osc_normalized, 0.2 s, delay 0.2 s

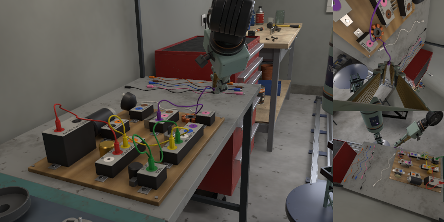R 659 100 118, -18 -70 -69, 15 -71 68, 11. Base. Camera 1008 1030 397, -17 -92 -34, -98 20 -5

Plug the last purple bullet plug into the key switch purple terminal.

[0.087, 0.136, 0.048, 0.054, -0.289, -0.050, 1.00, 0.000, 0.000, 0.000]
